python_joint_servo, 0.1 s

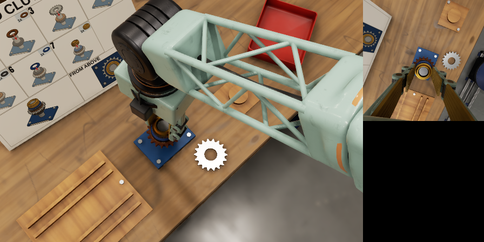R joints -3 53 71 0 57 -100, 990 57 117, 0 0 -100, -97 -23 0, 49. Torso joints 167. Camera 753 228 930, 25 -24 -94, -68 -74 1
arm.servo_j([-0.059, 0.918, 1.231, 0.003, 0.994, -1.742])
arm.gripper.move(0.049)
torso.move(0.167)

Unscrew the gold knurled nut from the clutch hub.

arm.servo_j([-0.062, 0.916, 1.234, -0.002, 0.989, -2.089])
arm.gripper.move(0.039)
